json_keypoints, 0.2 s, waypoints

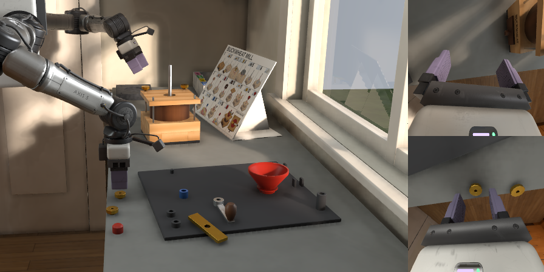R 233 -556 50, 0 0 -100, -20 -98 0, 50. L 467 165 200, 45 -23 -87, -45 -89 0, 94. Base. Camera -18 -1810 563, 34 89 -30, 94 -35 2
{"right": {"points": [232.8, -556.0, 169.9, 240.0, -521.9, 49.9, 225.7, -590.1, 49.9]}, "left": {"points": [413.1, 191.9, 304.0, 441.3, 113.9, 200.2, 492.3, 215.8, 200.0]}, "base": [0.0, 0.0, 0.000]}

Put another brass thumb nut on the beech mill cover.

{"right": {"points": [233.5, -555.3, 163.9, 240.7, -521.2, 43.9, 226.4, -589.3, 43.9]}, "left": {"points": [413.1, 192.0, 303.9, 441.2, 114.0, 200.2, 492.3, 215.9, 200.0]}, "base": [0.1, 0.0, 0.000]}
